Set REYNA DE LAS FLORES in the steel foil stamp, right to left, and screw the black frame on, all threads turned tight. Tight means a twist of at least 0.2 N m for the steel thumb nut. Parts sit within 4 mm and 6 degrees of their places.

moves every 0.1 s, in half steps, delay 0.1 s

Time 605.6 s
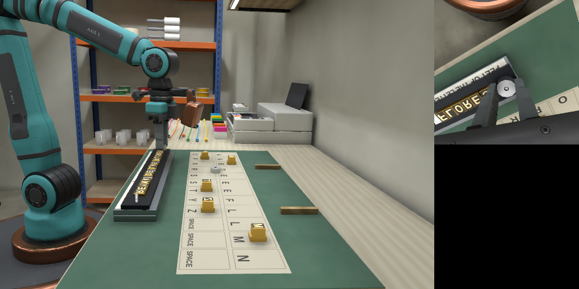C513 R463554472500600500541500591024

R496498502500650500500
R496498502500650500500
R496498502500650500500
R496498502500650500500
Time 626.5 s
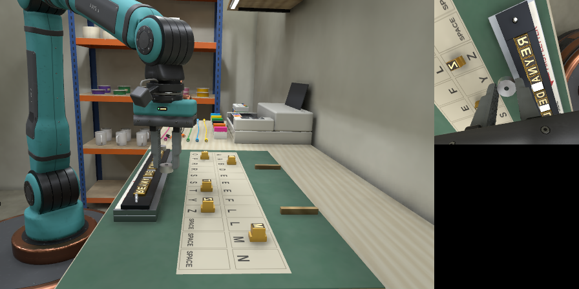C513 R476546397501600501400501502026

R453516409499428502500
R467518439499456502500
hold
R491506488
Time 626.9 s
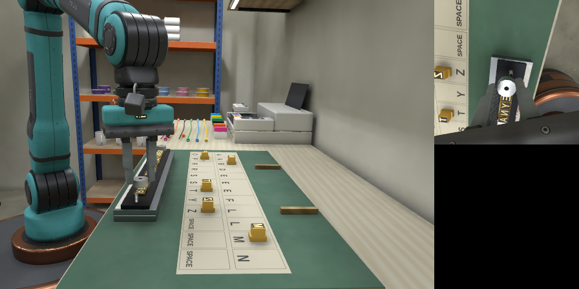C513 R468548381500600501410501457026

hold
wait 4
R501498503
R501504503
R501508503
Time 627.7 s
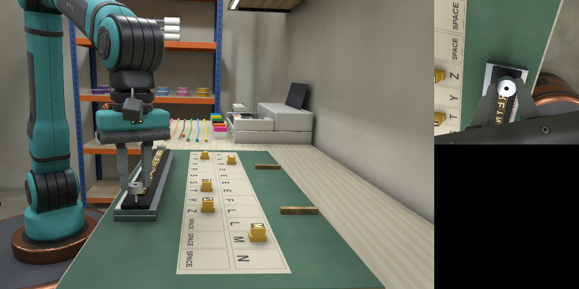C513 R467550379500600500411500454026

R499510502
R499510502
R499510502
R499512502
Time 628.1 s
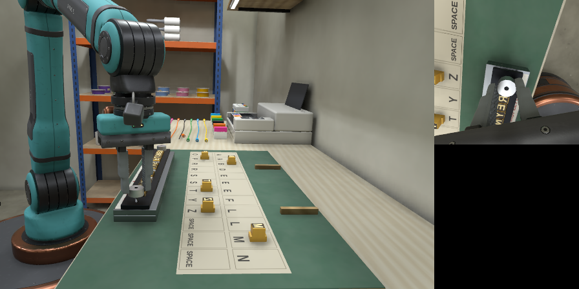C513 R467551379500600500411500454026

hold
hold
hold
R499498502500546500500
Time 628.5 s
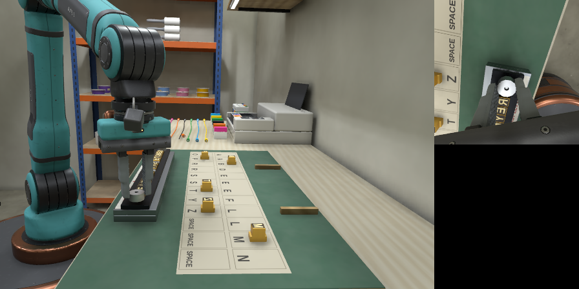C513 R467553379500600500411500454026

R499498502500592500500
R499498502498632499500
R499498502498646499500
R499498502500652500500
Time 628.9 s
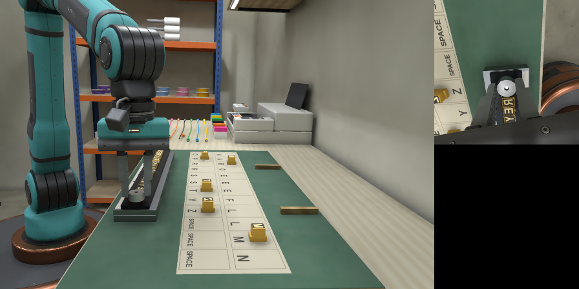C513 R467553379500600500401500489026

R499498502500654500500
R499498502500654500500
R499498502498654499500
R499498502498654499500
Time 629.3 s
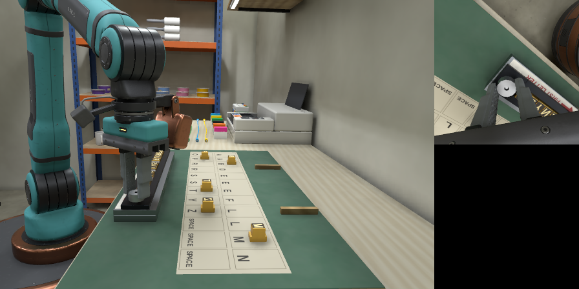C513 R467553379500600500432500573026

R499498502498654499500
R499498502498654499500
R499498502498654499500
R499498502498656499500
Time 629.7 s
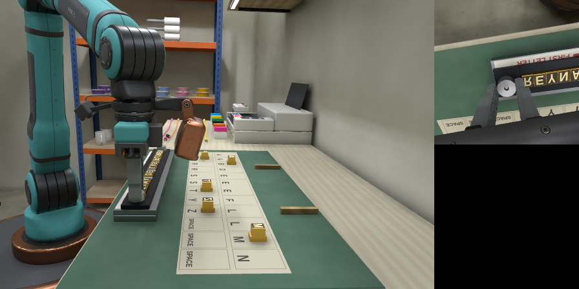C513 R467553379500600500508500600026

R499498502498656499500
R499498502498654499500
R499498502500654500500
R499498502500654500500
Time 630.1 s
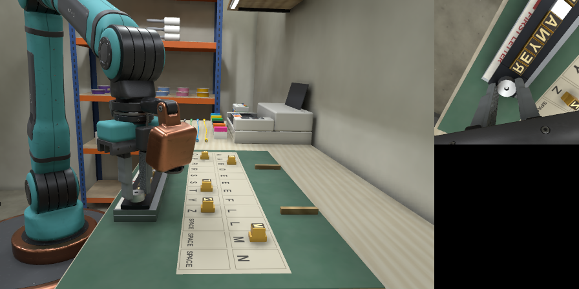C513 R467553379500600500573500568026

R499498502500654500500
R499498502500654500500
R499498502500654500500
R499498502500654500500
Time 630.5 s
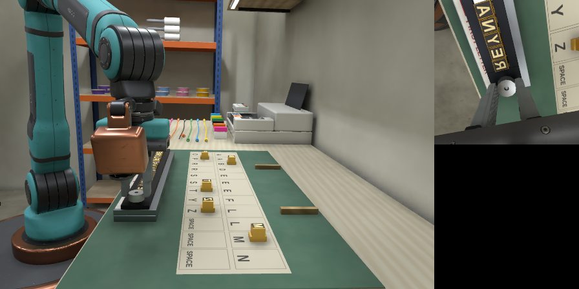C513 R467553379500600500598500482026

R499498502500654500500
R499498502500656500500
R499498502500656500500
R499498502500656500500
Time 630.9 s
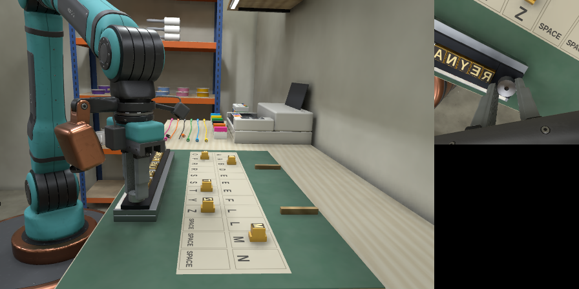C513 R467553379500600500552500415026

R499498502500654500500
R499498502500654500500
R499496502500646500500
R499496502500608500500
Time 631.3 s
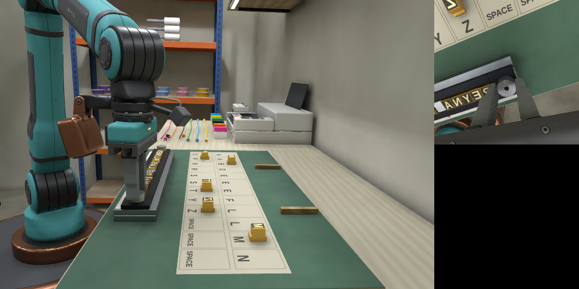C513 R467553379500600500481500402026

hold
R499496502500526500500
hold
hold
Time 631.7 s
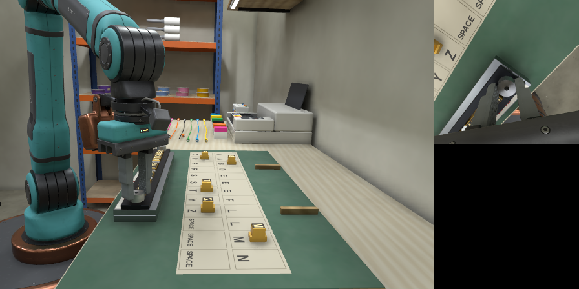C513 R467553379500600500439500421026

hold
R499498502500500500510
R499498502500500500508
hold
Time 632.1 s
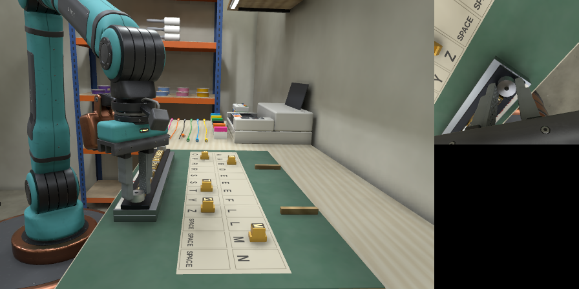C513 R467553379500600500438500421035

hold
R499496502500492500500
R499496502500454500500
R499496502500410500500
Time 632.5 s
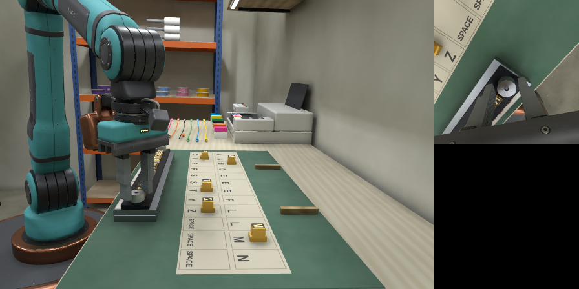C513 R467553379500600500440500420034

R499498502500374500500
R498498503498358499500
R498498503498352499500
R498496503500350500500
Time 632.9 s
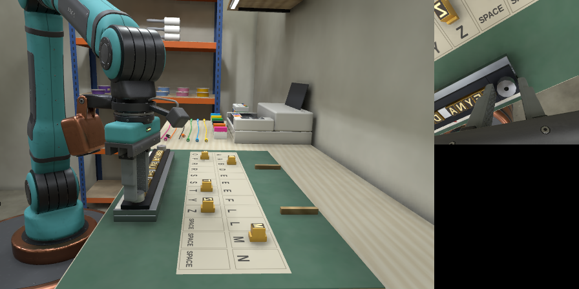C513 R467553379500600500499500400034

R499496502500350500500
R499498502500350500500
R499498502500350500500
R497498501498350499500
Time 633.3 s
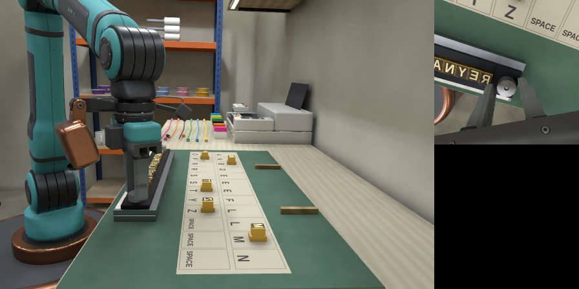C513 R467553379500600500565500424034

R499496502498350499500
R499496502498350499500
R499496502500350500500
R499498502500350500500
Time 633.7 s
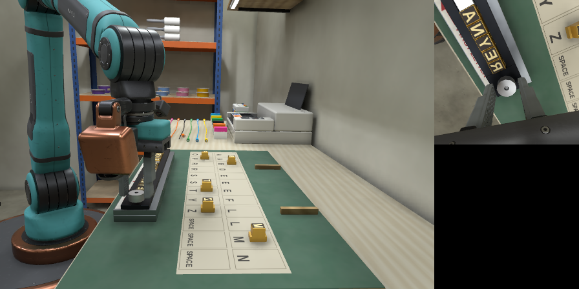C513 R467553379500600500600500495034

R499498502500350500500
R499498502500350500500
R498496503500350500500
R499496502500350500500
